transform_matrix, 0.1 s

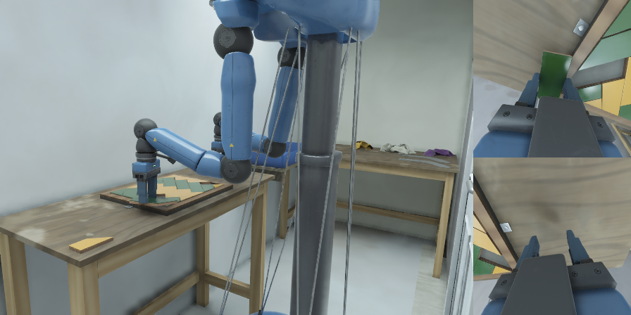R 445 -269 48, 0 1 -100, 3 -100 -1, 57. L 361 287 49, 0 0 -100, 27 -96 0, 49. Base. Camera -450 1064 388, 51 -84 -18, -85 -52 2
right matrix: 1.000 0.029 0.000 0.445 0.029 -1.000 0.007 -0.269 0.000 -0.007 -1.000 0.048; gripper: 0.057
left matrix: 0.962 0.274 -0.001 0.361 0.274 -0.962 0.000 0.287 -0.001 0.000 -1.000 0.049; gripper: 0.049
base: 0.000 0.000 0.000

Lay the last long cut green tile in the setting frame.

right matrix: 0.985 -0.171 -0.003 0.422 -0.171 -0.985 -0.003 -0.316 -0.002 0.003 -1.000 0.048
left matrix: 0.995 -0.101 -0.002 0.378 -0.101 -0.995 -0.004 0.253 -0.001 0.004 -1.000 0.048; gripper: 0.039
